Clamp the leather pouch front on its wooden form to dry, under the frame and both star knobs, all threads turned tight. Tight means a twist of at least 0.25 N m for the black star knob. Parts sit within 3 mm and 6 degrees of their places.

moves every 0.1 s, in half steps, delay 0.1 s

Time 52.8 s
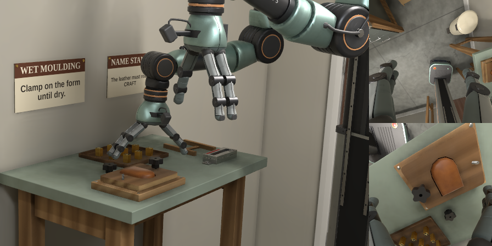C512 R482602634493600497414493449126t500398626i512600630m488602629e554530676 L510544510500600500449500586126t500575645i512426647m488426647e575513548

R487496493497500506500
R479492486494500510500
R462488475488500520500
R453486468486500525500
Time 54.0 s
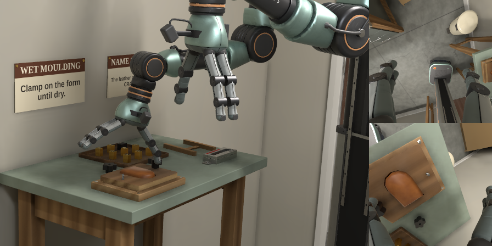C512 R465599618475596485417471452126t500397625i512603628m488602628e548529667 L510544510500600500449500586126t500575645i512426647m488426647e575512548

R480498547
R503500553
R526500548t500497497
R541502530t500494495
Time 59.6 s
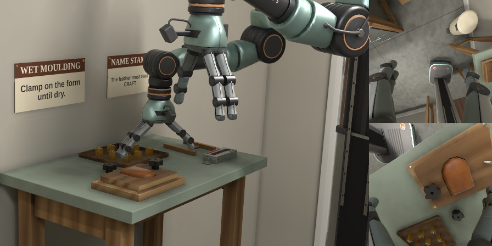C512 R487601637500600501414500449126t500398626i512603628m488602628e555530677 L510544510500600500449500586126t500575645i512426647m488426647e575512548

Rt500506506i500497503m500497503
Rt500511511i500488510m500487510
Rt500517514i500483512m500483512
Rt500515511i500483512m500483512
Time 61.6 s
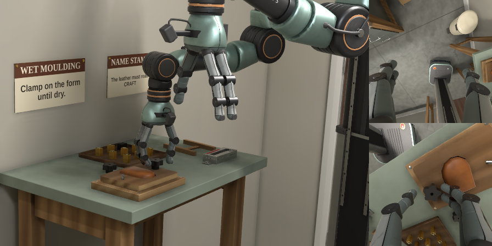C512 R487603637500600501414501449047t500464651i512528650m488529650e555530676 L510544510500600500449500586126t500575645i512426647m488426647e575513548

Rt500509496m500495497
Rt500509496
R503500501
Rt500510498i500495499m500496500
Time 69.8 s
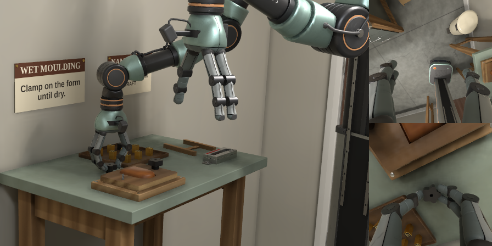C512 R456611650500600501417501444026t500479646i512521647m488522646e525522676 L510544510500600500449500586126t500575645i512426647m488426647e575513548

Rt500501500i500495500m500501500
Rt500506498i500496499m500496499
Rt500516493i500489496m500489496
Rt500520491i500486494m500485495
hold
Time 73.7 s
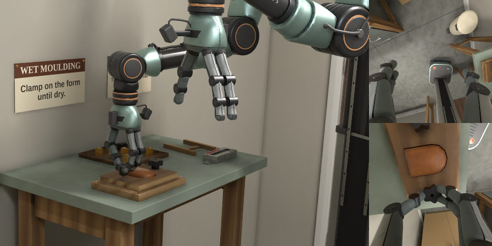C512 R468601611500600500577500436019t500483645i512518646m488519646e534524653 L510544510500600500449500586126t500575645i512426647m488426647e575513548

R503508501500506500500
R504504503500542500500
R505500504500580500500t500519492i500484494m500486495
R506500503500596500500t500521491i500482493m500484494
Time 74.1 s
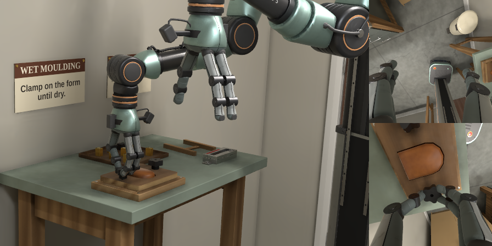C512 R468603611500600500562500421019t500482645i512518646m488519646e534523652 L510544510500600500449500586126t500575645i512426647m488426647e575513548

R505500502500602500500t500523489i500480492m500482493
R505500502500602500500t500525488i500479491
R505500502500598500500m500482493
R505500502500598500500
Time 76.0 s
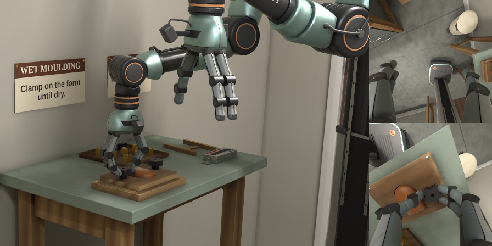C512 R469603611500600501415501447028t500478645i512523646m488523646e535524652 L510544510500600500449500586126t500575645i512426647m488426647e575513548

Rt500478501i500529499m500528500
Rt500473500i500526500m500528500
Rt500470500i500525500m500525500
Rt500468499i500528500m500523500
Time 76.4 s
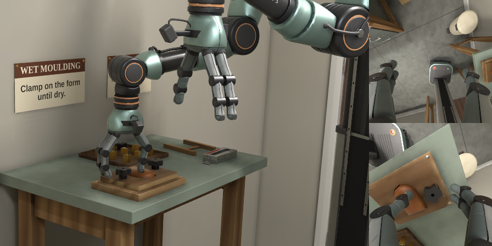C512 R469603611500600501415501447083t500451646i512551647m488552647e534524652 L510544510500600500449500586126t500575645i512426647m488426647e575513548

Rt500472495i500529494m500525495
R498496496499500503500t500476491i500525491m500524491
R493496495497500504500t500477485i500524487m500529485
R492496493496500505500t500478484i500522486m500526485
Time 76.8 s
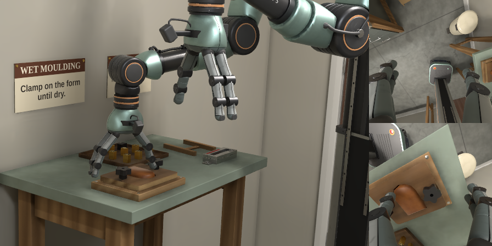C512 R469603611499600500415499447126t500418641i512582641m488580642e534524652 L510544510500600500449500586126t500575645i512426647m488426647e575513548

R491496496i500517489m500518489
R493496495497500504500
R490496494498500505500t500496497
R493496495498500505500t500498498
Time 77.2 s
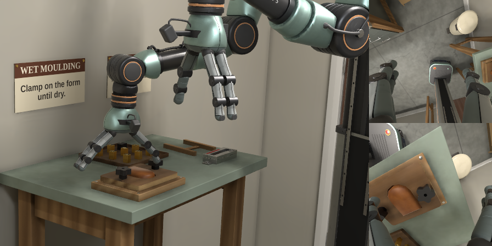C512 R466602609496600498415496447126t500399627i512602629m488602629e534523652 L510544510500600500449500586126t500575645i512426647m488426647e575513548

R493496495497500504500
R493496495497500504500
R490496494496500505500
R489496492496500505500
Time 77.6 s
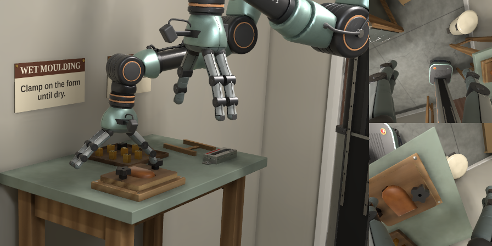C512 R464602608493600496416492447126t500398626i512603629m488602629e533523651 L510544510500600500449500586126t500575645i512426647m488426647e575513548

R483494489495500507500
R468490479489500517500
R453486468485500526500
R460486467487500523500
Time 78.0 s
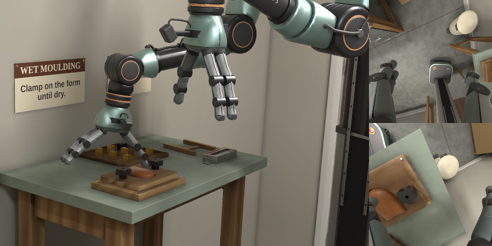C512 R458601603484598490417481448126t500398626i512603629m488602629e532523651 L510544510500600500449500586126t500575645i512426647m488426647e575513548

R477486469491500514500
R489492467
R491498462
R478496467
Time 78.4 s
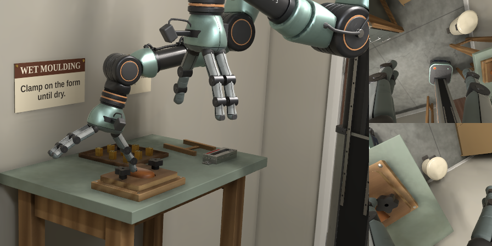C512 R452599596476596485419471449126t500397625i512603629m488602629e531521648 L510544510500600500449500586126t500575645i512426647m488426647e575513548

R465496481t500501501
R459496499
R460498522t500502501
R474500541501498502500
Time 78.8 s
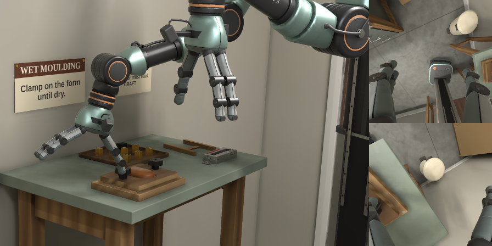C512 R445599592475596485418471450126t500398626i512603629m488602629e523515643 L510544510500600500449500586126t500575645i512426647m488426647e575513548

R494500551
R518502550t500498498
R535502540t500495496
R549504519t500492494
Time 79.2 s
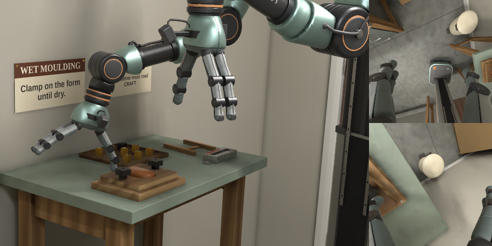C512 R443598600474595485419470450126t500405631i512603629m488602629e523518648 L509544510500600500449500586126t500575645i512426647m488426647e575513548

R555504497t500490492
R546500471t500491493
R527498458t500494495
R502498453t500495495
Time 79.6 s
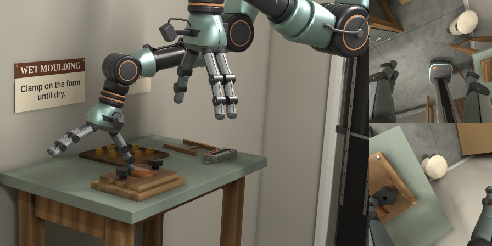C512 R452599599475596485420471448126t500398626i512603629m488602629e531522650 L510544511500600500449500586126t500575645i512426647m488426647e575513548

R483498459
R466498480
R459498499
R463496520t500497496
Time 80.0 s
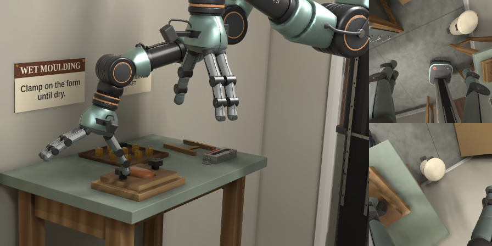C512 R448599591475596485419471449126t500397625i512603629m488602629e525517644 L510544510500600500449500586126t500575645i512426647m488426647e575512548

R473496538
R493500549
R514502551t500494494
R536504542t500492493
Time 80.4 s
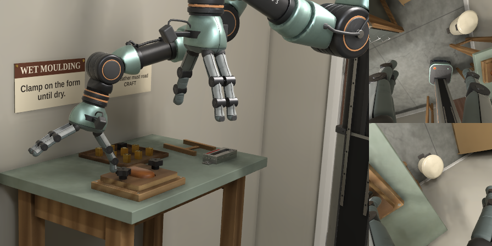C512 R442599597474595485419470450126t500402628i512603629m488602629e521516646 L510544510500600500449500586126t500575645i512426647m488426647e575513548

R550504525t500490491
R556504499t500489490
R548500474
R530500459t500492492
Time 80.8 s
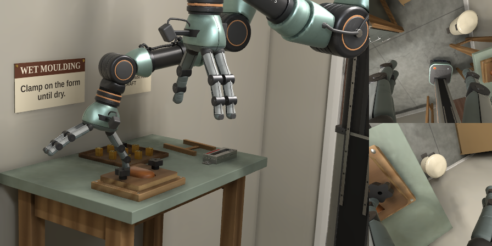C512 R450599601475596485420471448126t500398626i512603629m488602629e529521651 L510544511500600500449500586126t500575645i512426647m488426647e575513548

R508498455
R484498461
R467498477t500494493
R461498496
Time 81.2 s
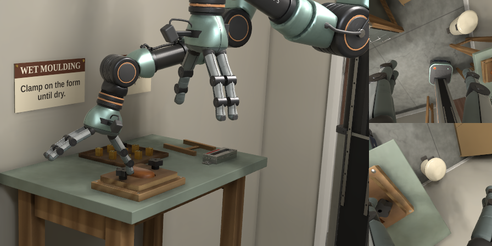C512 R450599592475596485419471449126t500397625i512603629m488602629e528519645 L510544510500600500449500586126t500575645i512426647m488426647e575512548

R461498516
R472498536t500494493
R488498550
R512502552
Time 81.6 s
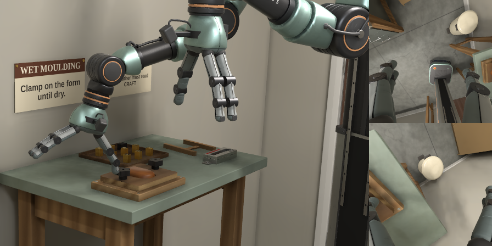C512 R442599594474595484418470451126t500399626i512603629m488602629e520515644 L510545510500600500449500586126t500575645i512426647m488426647e575513548

R533504548
R551506527t500490491
R557506505t500489490
R548500479t500490491
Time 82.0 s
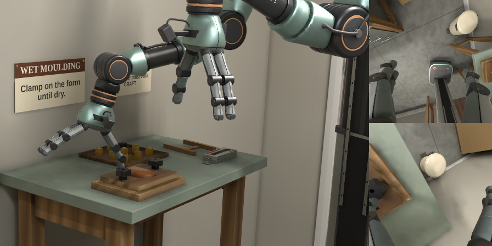C512 R447599602475596485420471448126t500399626i512603629m488602629e527520651 L509544511500600500449500586126t500575645i512426647m488426647e575513548

R532500462
R509500454
R487498459
R471498475t500494493
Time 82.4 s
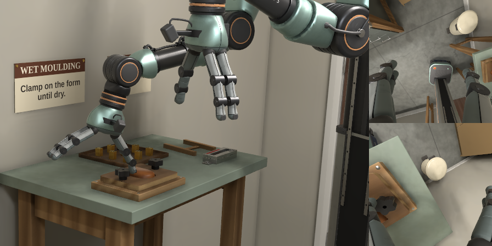C512 R452600594475596485419471448126t500396624i512603629m488602629e530520647 L510544510500600500449500586126t500575645i512426647m488426647e575513548

R462498493
R462498514
R468498533t500495494
R485500549t500494493
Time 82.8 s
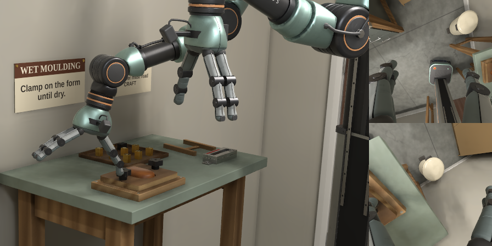C512 R444599592475596485418470451126t500397625i512603629m488602629e522515643 L510544510500600500449500586126t500575645i512426647m488426647e575513548

R507502555
R531504549
R549506537
R554510528503498494500t500489490
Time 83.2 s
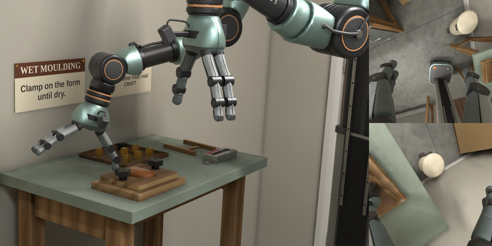C512 R444599601474595485419470449126t500401627i512603629m488602629e524518649 L509544510500600500449500586126t500575645i512426647m488426647e575513548

R547508525506500490500
R558510523511502483500
R571510523517502473500t500498498
R579502524518500470500t500500499
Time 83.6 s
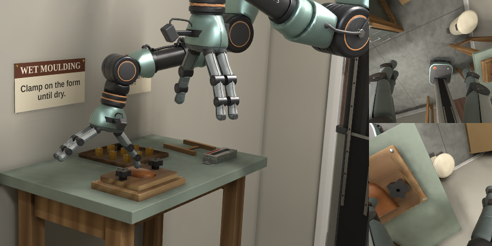C512 R456602607484598491417482447126t500397625i512603629m488602629e530522653 L510544510500600500449500586126t500575645i512426647m488426647e575513548

R576494523515500474500t500501500
R549492515510500485500
hold
Rt500498499
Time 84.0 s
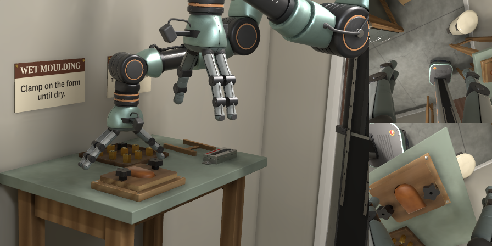C512 R469601611499600501415500447126t500400626i512603629m488602629e535524652 L510544510500600500449500586126t500575645i512426647m488426647e575513548

hold
R501500502
hold
Rt500511511i500489509m500489509
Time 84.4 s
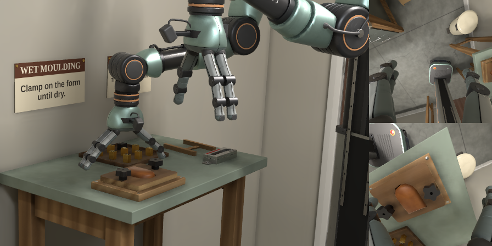C512 R469601610500600501415500447126t500398625i512603629m488602629e535524652 L510544510500600500449500586126t500575645i512426647m488426647e575513548

Rt500516513i500483512m500484511
Rt500519515i500483512m500483512
Rt500516510i500482510m500482510
Rt500523512i500481509m500481509
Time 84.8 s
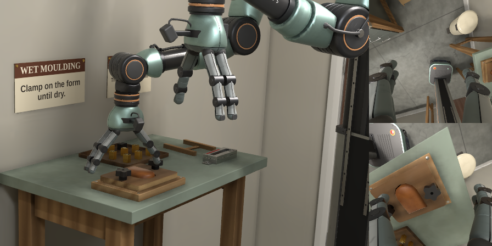C512 R469601611500600501415500447126t500414639i512587640m488587640e535524652 L510544510500600500449500586126t500575645i512426647m488426647e575513548

Rt500524511i500481508m500481508
Rt500524509i500481507m500481507
Ri500480505m500480505
Ri500480504m500480504
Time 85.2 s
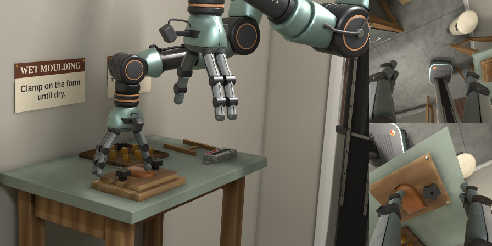C512 R469601611500600501415500447109t500440651i512565649m488565649e535524652 L510544510500600500449500586126t500575645i512426647m488426647e575513548

Rt500507501i500480503m500480503
Rt500507500i500481501m500481501
Rt500508500i500485500m500485500
Rt500508500i500489499m500489499
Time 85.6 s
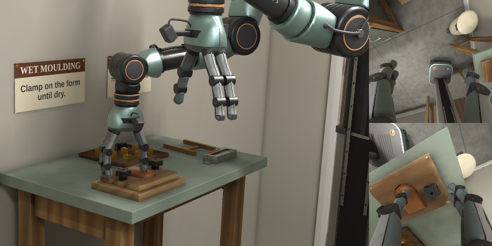C512 R469601611500600501415500447075t500449653i512542653m488542653e535524652 L510544510500600500449500586126t500575645i512426647m488426647e575513548

Rt500509499i500492498m500491498
Rt500511499i500493498m500493498
Rt500511498i500494498m500493498
Rt500511497i500494497m500494497
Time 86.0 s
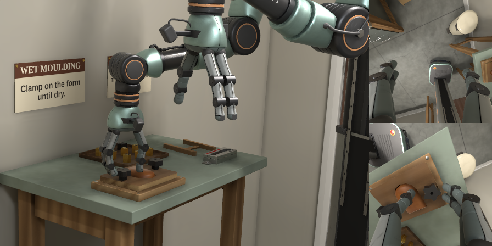C512 R469601611500600501415500447054t500461652i512531651m488531650e535524652 L510544510500600500449500586126t500575645i512426647m488426647e575513548

R503504501t500510496i500494497m500494497
R503510501t500510496i500494497m500495497
R500510500t500509496
hold
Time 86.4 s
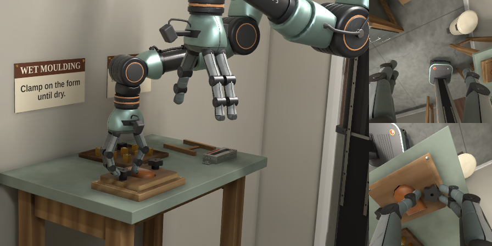C512 R469603611500600501415500447034t500473647i512524647m488524647e535524652 L510544510500600500449500586126t500575645i512426647m488426647e575513548

Rm500499500
hold
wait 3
R502500504
hold
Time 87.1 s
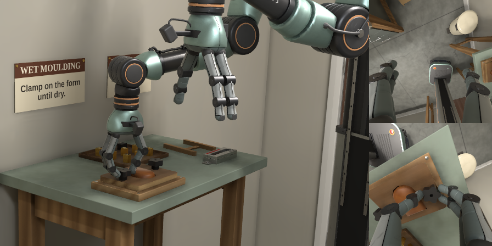C512 R469603610499600501415500447028t500478645i512523647m488523647e534523652 L510544510500600500449500586126t500575645i512426647m488426647e575513548

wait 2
Rt500505500i500495500m500494500
hold
Rt500505500i500495500m500494500
Rt500504499i500496499m500496499
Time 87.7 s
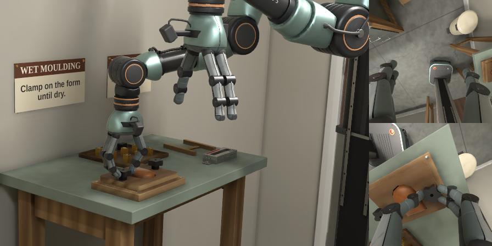C512 R469604611500600501415500447024t500480646i512521647m488520647e534523652 L510544510500600500449500586126t500575645i512426647m488426647e575513548

R503498501t500514494i500489496m500489496
Rt500523489i500482493m500482492
R503498501499502498500t500526487i500480492m500479491
R503496501499504498500i500480492m500479491
R503496501500526500500
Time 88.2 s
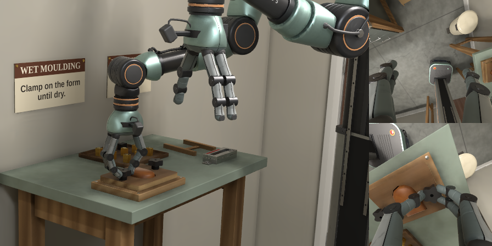C512 R469604611500600500415500447019t500483645i512518646m488518646e534523652 L510544510500600500449500586126t500575645i512426647m488426647e575513548

R502496499501566502500
R502496499500594500500t500523490i500483494m500481493
R502496499500604500500t500520491i500485495m500483494
R503496501500602500500t500521490i500484494m500482493
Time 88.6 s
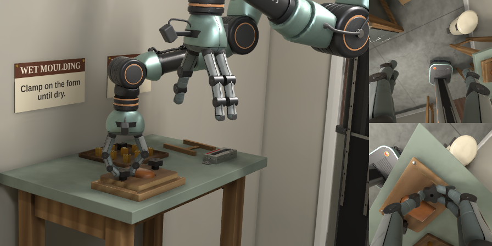C512 R469604610500600500400500496019t500483645i512518646m488518646e534523652 L510544510500600500449500586126t500575645i512426647m488426647e575513548

R501496502500604500500t500524488i500482493m500480492
R501496502500596500500t500525487i500481492m500479491
R501496502500582500500
R502496504500564500500
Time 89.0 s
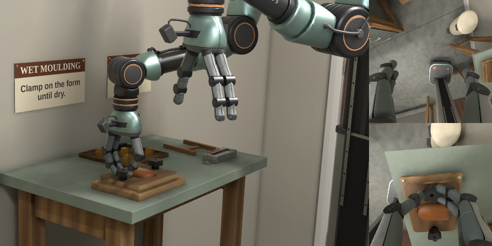C512 R469604610500600500423500563019t500482645i512518646m488519647e534523651 L510544510500600500449500586126t500575645i512426647m488426647e575513548

R502496504500548500500
R502496504500532500500
R502496504500516500500
R504496503500508500500
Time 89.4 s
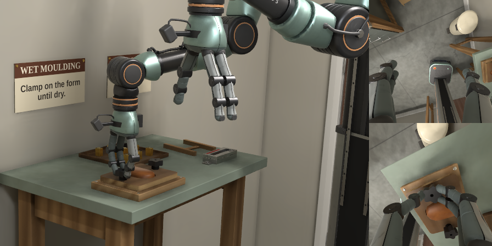C512 R469604610501600500443500582019t500482645i512518646m488519647e534523651 L510544510500600500449500586126t500575645i512426647m488426647e575513548

hold
hold
R503496505500504500500t500513495i500491497m500489496
R503496505500502500500t500501500i500499500m500499500
Rt500499500i500502500m500501500
